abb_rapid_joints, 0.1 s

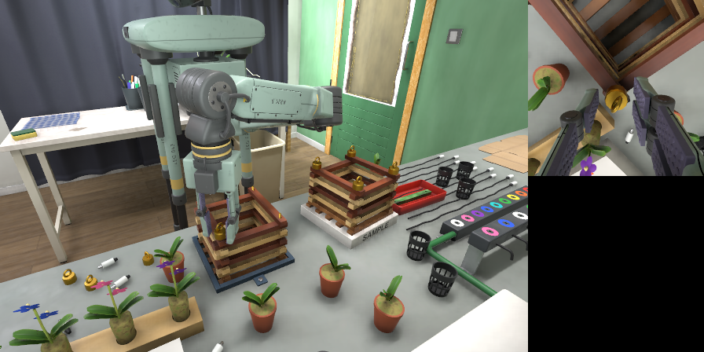R joints -32 103 73 102 73 103 144, 668 -168 137, 0 -1 -100, 61 79 0, 36. Torso joints 581. Base. Camera 1097 -297 471, -79 41 -46, 47 88 -1
MoveAbsJ [-32.5,103.0,73.1,102.4,73.2,102.9,144.0], vmax, fine, tool0;
g_MoveTo 36.1;
Set_torso [581.1];
Set_base [0.0,0.0,0.0];

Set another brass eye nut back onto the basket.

MoveAbsJ [-32.4,103.5,72.8,102.0,72.7,103.2,143.1], vmax, fine, tool0;
